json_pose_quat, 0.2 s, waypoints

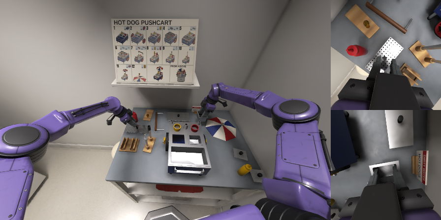R 605 -380 106, 5 20 -98, 98 -22 1, 39. L 648 89 85, 9 -39 -92, -97 -23 0, 29. Base. Head -12 43. Camera 131 -17 656, 72 -15 -68, -21 -98 0
{"right": {"position": [0.605, -0.380, 0.106], "rotation": [0.062, -0.776, -0.622, -0.083], "gripper": 0.039}, "left": {"position": [0.648, 0.089, 0.085], "rotation": [0.127, 0.768, -0.606, 0.162], "gripper": 0.029}, "base": [0.000, 0.000, 0.000], "head": [-0.209, 0.751]}

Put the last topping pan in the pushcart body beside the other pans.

{"right": {"position": [0.585, -0.375, 0.169], "rotation": [0.070, -0.742, -0.662, -0.077], "gripper": 0.048}, "left": {"position": [0.648, 0.089, 0.084], "rotation": [0.128, 0.768, -0.606, 0.162]}}
